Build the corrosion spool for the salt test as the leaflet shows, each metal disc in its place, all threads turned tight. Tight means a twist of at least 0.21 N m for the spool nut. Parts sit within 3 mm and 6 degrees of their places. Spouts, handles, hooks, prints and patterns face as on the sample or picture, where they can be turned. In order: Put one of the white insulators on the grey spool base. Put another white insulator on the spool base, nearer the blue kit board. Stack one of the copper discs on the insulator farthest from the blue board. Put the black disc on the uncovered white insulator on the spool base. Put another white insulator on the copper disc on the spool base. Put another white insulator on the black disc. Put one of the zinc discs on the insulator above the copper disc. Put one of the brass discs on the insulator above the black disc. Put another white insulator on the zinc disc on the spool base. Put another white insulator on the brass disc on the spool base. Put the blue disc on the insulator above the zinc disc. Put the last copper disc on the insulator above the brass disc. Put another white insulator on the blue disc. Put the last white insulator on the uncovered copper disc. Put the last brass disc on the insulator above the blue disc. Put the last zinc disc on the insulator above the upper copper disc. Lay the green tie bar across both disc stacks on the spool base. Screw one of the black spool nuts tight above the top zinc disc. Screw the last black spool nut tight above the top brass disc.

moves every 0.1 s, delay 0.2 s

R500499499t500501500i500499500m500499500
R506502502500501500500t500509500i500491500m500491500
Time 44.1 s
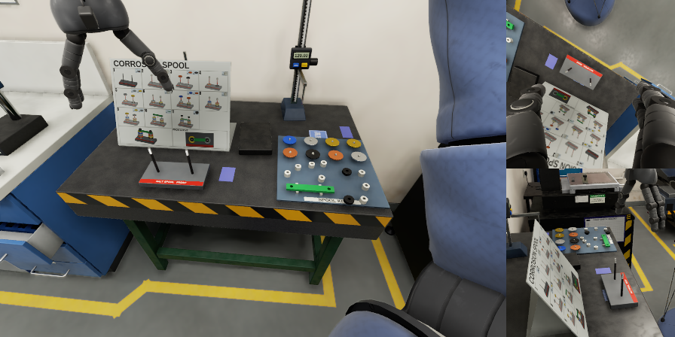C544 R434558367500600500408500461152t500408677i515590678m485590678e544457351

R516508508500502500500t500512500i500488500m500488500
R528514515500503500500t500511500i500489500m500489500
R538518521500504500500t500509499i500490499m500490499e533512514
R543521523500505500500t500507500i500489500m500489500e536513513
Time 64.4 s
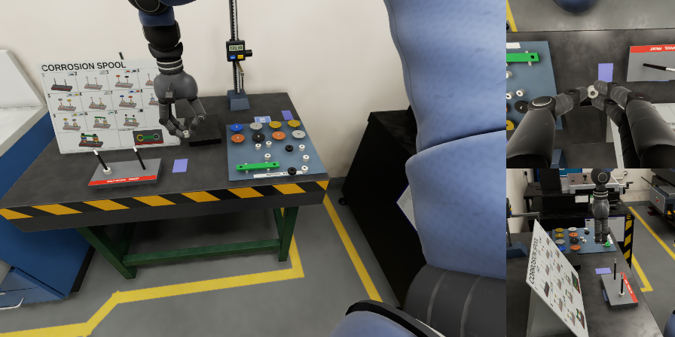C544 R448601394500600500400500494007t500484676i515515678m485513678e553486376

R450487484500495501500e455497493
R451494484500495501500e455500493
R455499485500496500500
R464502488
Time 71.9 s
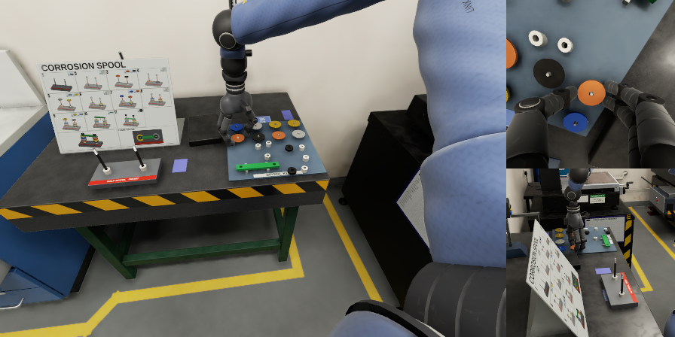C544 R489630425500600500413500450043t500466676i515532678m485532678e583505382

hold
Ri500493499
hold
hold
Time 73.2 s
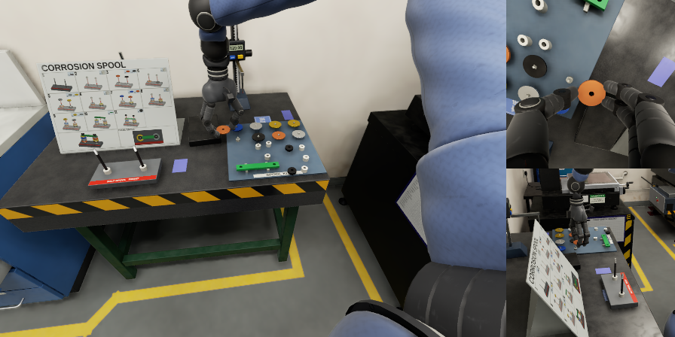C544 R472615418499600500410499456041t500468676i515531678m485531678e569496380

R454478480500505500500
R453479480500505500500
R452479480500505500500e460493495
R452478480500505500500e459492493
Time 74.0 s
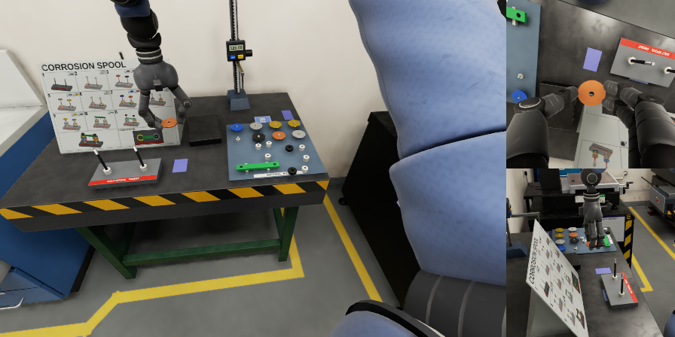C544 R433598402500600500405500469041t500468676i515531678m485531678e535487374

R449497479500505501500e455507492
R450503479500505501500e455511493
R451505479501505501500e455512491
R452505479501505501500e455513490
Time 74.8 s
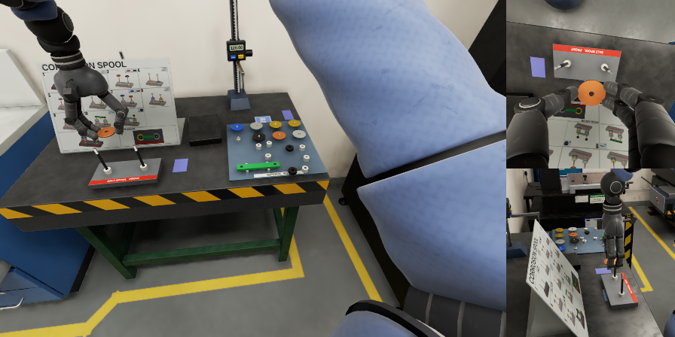C544 R393598386500600500401500483041t500468676i515531678m485531678e499490363

hold
hold
hold
hold
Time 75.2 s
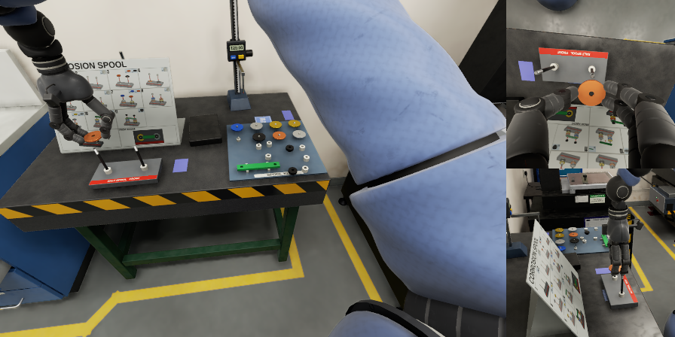C544 R389599384500600500401500485041t500468676i515531678m485531678e497491363

R500501489
R501504481
R502507482
R501509489499500500500
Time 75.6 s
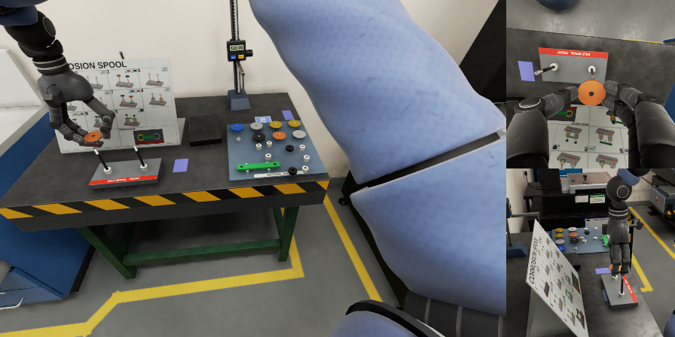C544 R390600380499600501401499485041t500468676i515531678m485531678e498491363

R500509495
R499509498
R500509499
R500511498
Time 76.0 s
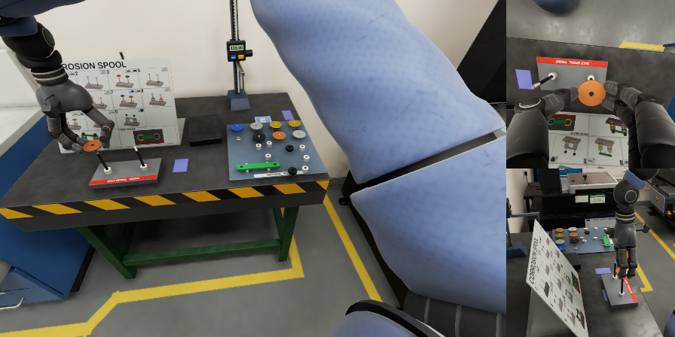C544 R390604378499600500401499485041t500468676i515531678m485531678e498494365

R500520498e495512504
R499530499e494517506
R499536499
R500535499
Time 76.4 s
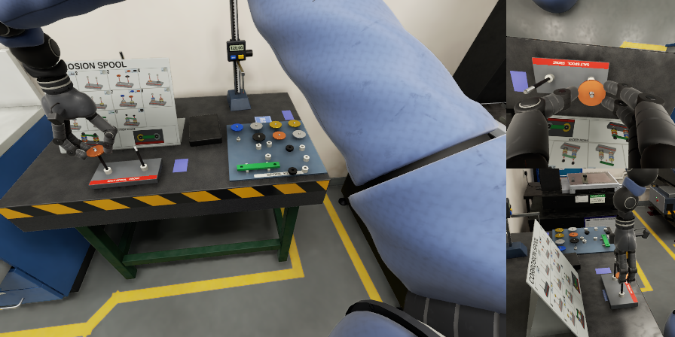C544 R390611378499600499401499485041t500468676i515531678m485531678e497498367

R500526499
R500516499t500507499i500495499m500495499
R500506498t500502500i500498500m500498500
R500501498t500499500i500501500m500501500
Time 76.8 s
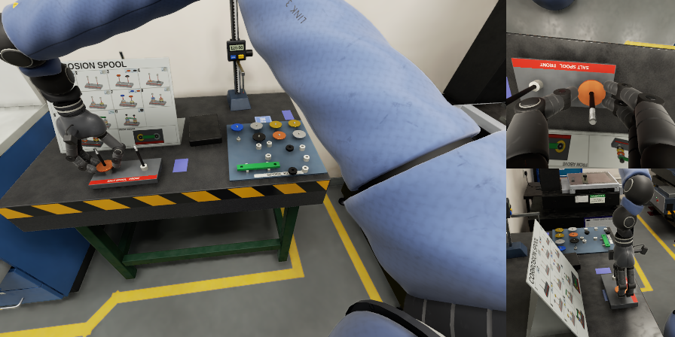C544 R390624378499600499401499485041t500468676i515531678m485531678e496505370

Rt500498500i500502500m500502500
Rt500498500i500502500m500502500
hold
Ri500501500m500501500
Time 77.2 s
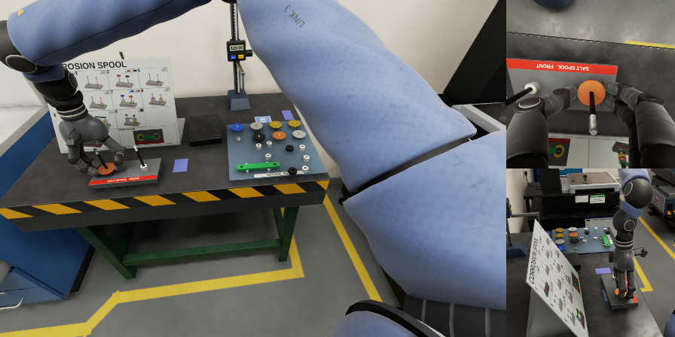C544 R390625378499600500401499485045t500466676i515533678m485533678e496506370

Ri500501500m500501500
Rt500499500
Ri500501500m500501500
Rm500501500
R500496499t500498500i500502500m500502500
R499484499
R499469499e500483492
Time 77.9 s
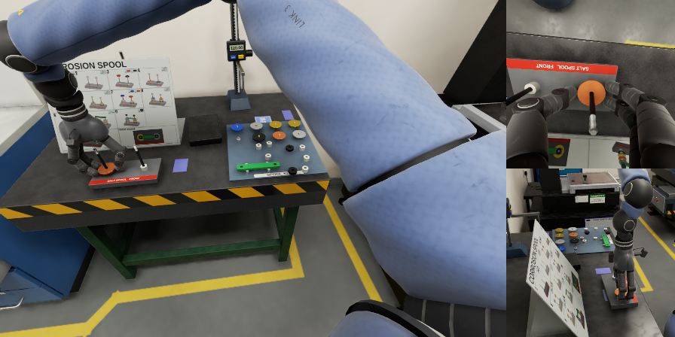C544 R390625378499600500401499485048t500464677i515535678m485534678e496506370

R500455499e502474488
R501447499
R504446501
R510451504500499499500
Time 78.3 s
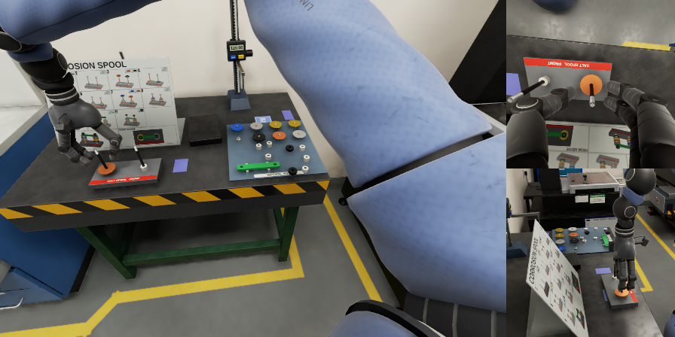C544 R390609378499600500401499485051t500463677i515536678m485536678e498496366

R526468510500498499500e523480499
R542486516500496500500e537487509
R551498520500496500500e545494515
R552500520500496500500e545497515
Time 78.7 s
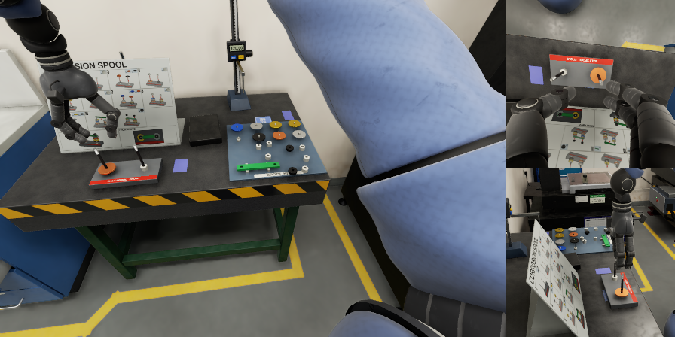C544 R400595382499600500402499482051t500462677i515536678m485536678e509487366

R550500519500495499500e544497513
R549500519500495499500e542498511
R549502519500496499500e542500509
R550505519500496499500e542502509
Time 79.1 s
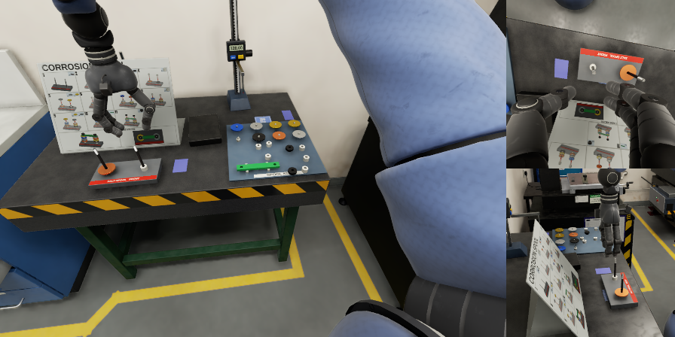C544 R421596391499600500403499475051t500462677i515536678m485536678e528485371

R550509519500495499500e542504509
R549512519500495500500e540505508
R548514518500496499500e539507507
R548513518500496499500e538508506
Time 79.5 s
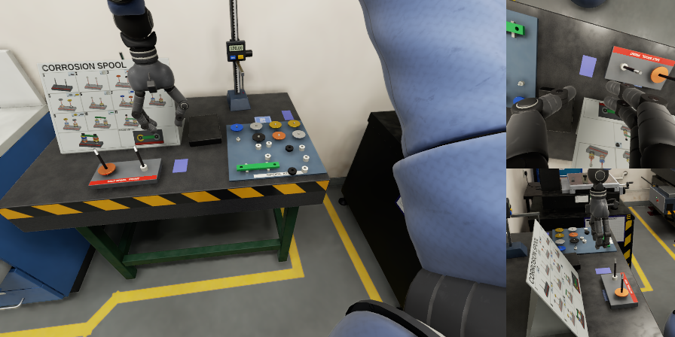C544 R442600400499600500405499469051t500462677i515536678m485536678e547485375

R547512519500496499500e538508505
R548512519500496500500e539508503
R548512518500496500500e538509502
R549513518500496499500e537510501
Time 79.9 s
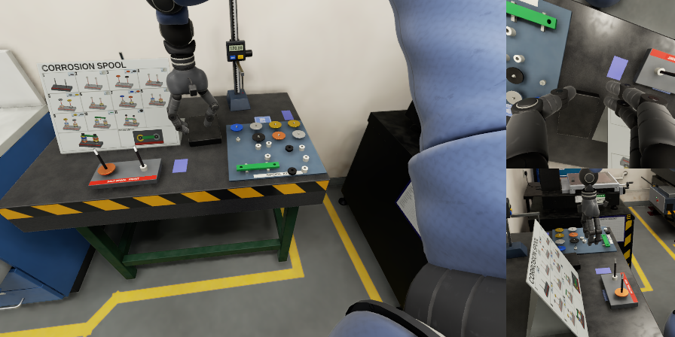C544 R462606408499600500407499463051t500462677i515536678m485536678e564488377

R548513518501496499500e536510501
R548513519501496499500e535510500
R549513519500495500500e535510498
R548514518500495500500e535514499
